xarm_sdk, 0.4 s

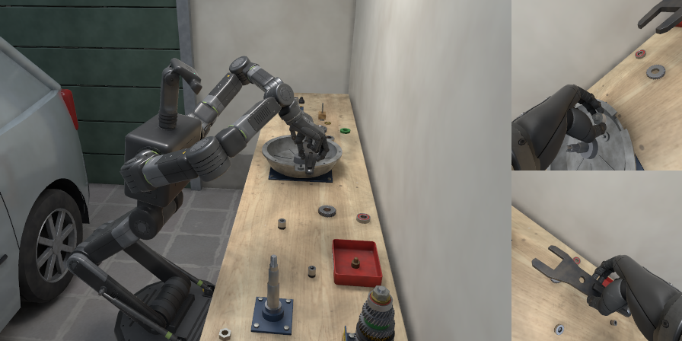R 569 -37 253, 0 0 -100, 98 18 0, 31, tips 14 24 124, 23 71 125, 5 70 125, -10 43 56, -22 42 51. L 489 242 182, 0 0 -100, -99 -10 0, 16, tips 15 -28 124, 24 -59 125, 6 -60 125, -10 -43 56, -22 -42 51. Base. Camera 766 -1329 845, -25 86 -44, 96 28 -1
right.set_servo_cartesian([569.4, -37.4, 253.5, 180.0, 0.2, 100.2])
right.set_gripper_position(278)
right.move_thumb(14.4, 23.9, 124.0)
right.move_index(22.8, 71.1, 125.5)
right.move_middle(5.5, 69.5, 125.4)
right.move_ring(-10.3, 43.0, 55.8)
right.move_little(-22.1, 42.3, 50.7)
left.set_servo_cartesian([488.5, 241.7, 182.2, -179.9, 0.1, -84.0])
left.set_gripper_position(145)
left.move_thumb(15.2, -27.8, 123.9)
left.move_index(23.8, -58.8, 124.9)
left.move_middle(5.6, -59.6, 124.6)
left.move_ring(-10.3, -42.5, 56.1)
left.move_little(-21.7, -41.5, 51.0)
base.move(0.0, 0.0, 0.0)

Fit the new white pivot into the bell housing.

right.set_servo_cartesian([569.7, -39.8, 254.7, 180.0, 0.0, 100.2])
right.set_gripper_position(147)
right.move_thumb(20.9, 68.9, 101.9)
right.move_index(21.0, 44.7, 116.4)
right.move_middle(5.0, 45.7, 114.8)
right.move_ring(-10.6, 42.5, 55.6)
right.move_little(-21.7, 42.3, 50.6)
left.set_servo_cartesian([488.7, 239.5, 182.7, -179.9, 0.2, -84.0])
left.set_gripper_position(14)
left.move_thumb(16.3, -39.8, 120.9)
left.move_index(22.9, -52.8, 123.0)
left.move_middle(5.5, -54.5, 122.5)
left.move_ring(-10.6, -42.8, 55.9)
left.move_little(-21.2, -41.5, 50.9)
base.move(-3.1, 48.7, 2.1)
